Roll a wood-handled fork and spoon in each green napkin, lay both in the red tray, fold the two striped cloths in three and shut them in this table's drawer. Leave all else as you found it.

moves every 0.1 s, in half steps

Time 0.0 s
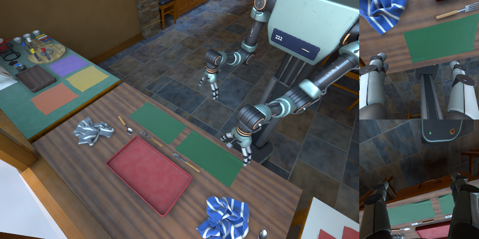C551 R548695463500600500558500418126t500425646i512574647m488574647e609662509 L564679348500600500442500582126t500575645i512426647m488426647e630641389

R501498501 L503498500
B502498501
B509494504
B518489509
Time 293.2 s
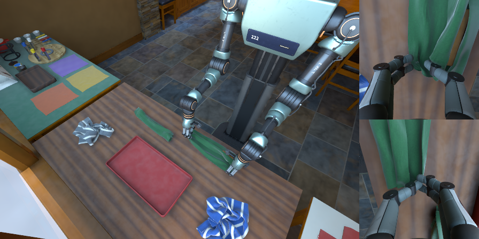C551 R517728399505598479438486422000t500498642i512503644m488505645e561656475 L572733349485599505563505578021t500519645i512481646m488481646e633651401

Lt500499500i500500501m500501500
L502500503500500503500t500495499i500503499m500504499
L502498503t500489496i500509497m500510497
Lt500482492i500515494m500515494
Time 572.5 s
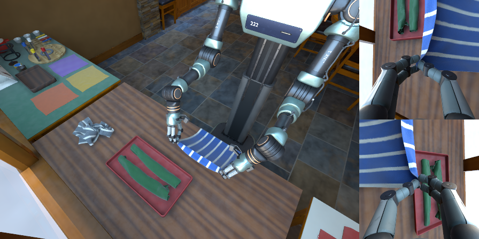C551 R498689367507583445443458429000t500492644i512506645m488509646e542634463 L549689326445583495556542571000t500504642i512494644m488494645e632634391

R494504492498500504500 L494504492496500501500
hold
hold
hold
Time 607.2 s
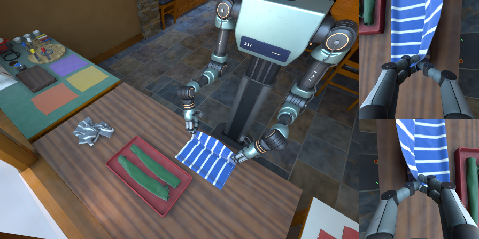C551 R523710394521587455440475424000t500495642i512505645m488504644e561666483 L573710355452587510560524576000t500504643i512494645m488494645e650666411

Re499520496 L500498503e496520495
Re498528494 L500496503e495528494
Re497530492 Le495530494
Re497536492 L501496502e495534491
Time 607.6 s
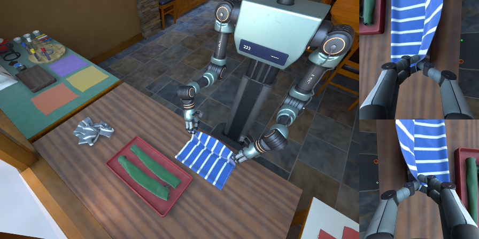C551 R523710394520587455440475424000t500495642i512505645m488504644e561671482 L573710355452587510560524576000t500504643i512494645m488494645e650671410

Re495538491 Le494538489
Re494540489 Le494540489
Re493540488 Le493540488
Re493540488 Le492540486
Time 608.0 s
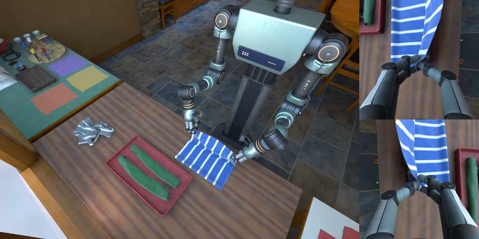C551 R523710394520587455440475424000t500495642i512505645m488504644e560679480 L573710355452587510560524576000t500504643i512494645m488494645e649679409

Re492540486 L501498502e492540486
Re492536486 Le492536486
Re493532488 Le492532486
R501500502e494526489 L501498502e491526489
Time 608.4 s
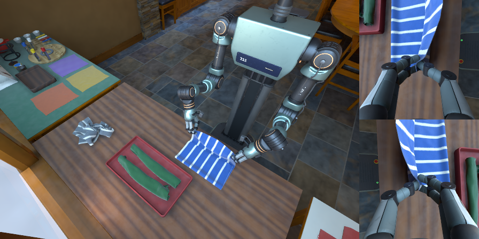C551 R523710394520587455440475424000t500495642i512505645m488504644e559687478 L573710355452587510560524576000t500504643i512494645m488494645e648687407

Re494520492 L501500502e493520491
Le495514494
hold
hold
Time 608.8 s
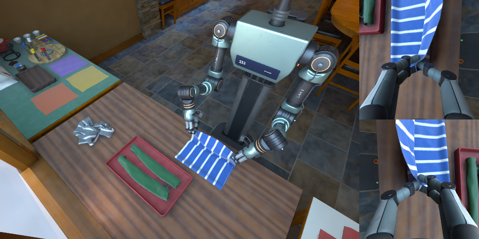C551 R523710394520587455440475424000t500495642i512505645m488504644e558690477 L573710355452587510560524576000t500504643i512494645m488494645e647690406

hold
hold
R493502491506500498500 L493502491503500495500
R485504481509500495500 L484504482505500491500
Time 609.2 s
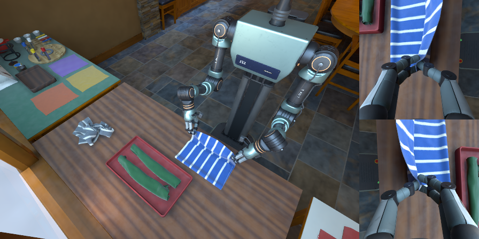C551 R523710393521588458439478424000t500495642i512505645m488504644e558690476 L572710353454588512561522576000t500504643i512494645m488494645e646690405

R479506473512500496500 L477506475507500489500
R480508475512500496500 L479508476507500489500i500512494
R483506478512502496500 L481506476507500489500
R484506480510502497500 L484506480505500491500
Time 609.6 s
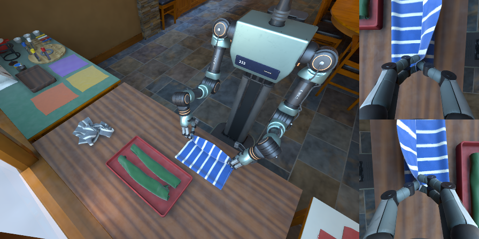C551 R518712388524591465438487423000t500495642i512505645m488504644e552687468 L568712348461590516562513577000t500504643i512494645m488494645e638687399

R484508480510500497500 L484508480505500491500
R484510480510500497500 L482510481505500491500
R484510480512502496500 L482510481507500489500
R485510481512502496500 L484510482507500489500
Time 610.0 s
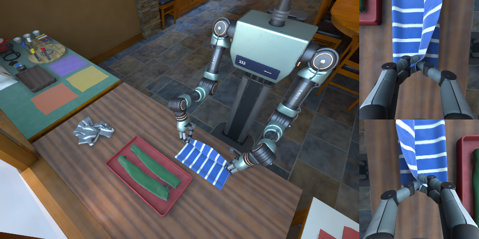C551 R515715384527592472437495422000t500495642i512505645m488504644e547683461 L564715344467592521563505578000t500504643i512494645m488494645e632683393

R485510481510500497500 L485510481505500491500
R486512483509500495500 L486510483505500491500
R486512483509500495500 L486512483505500491500
R486512483509500495500 L485514484505500491500
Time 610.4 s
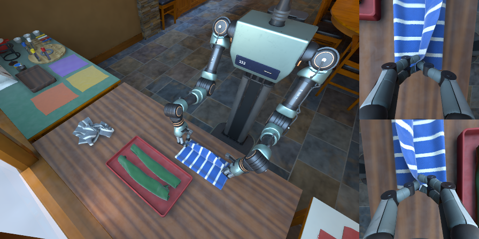C551 R512718380530593479438503422000t500495642i512505645m488504644e542679455 L561718340474593525563497578000t500504643i512494645m488494645e626679387

R486514483510500497500 L485516484505500491500
R488516484510500497500 L488514484505500491500
R489516486510500497500 L489516486507500492500
R489516486509500495500 L489516486507500492500
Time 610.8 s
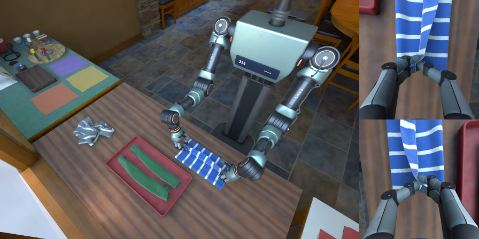C551 R509721376533594487438510422000t500495642i512505645m488504644e537674449 L558721337480593530563489577000t500504643i512494645m488494645e621673382

R489518486509500495500 L489518486505500491500
R490516487508500497500 L490516487504500492500
R493510495506500498500 L495510494
Rt500514493
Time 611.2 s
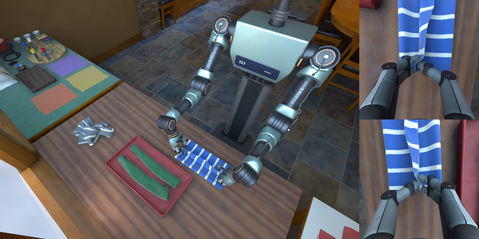C551 R507724374535593492438516423000t500495642i512505645m488504644e533668445 L556724335484593532562484577000t500504643i512494645m488494645e618668377

hold
hold
Rm500489495
hold
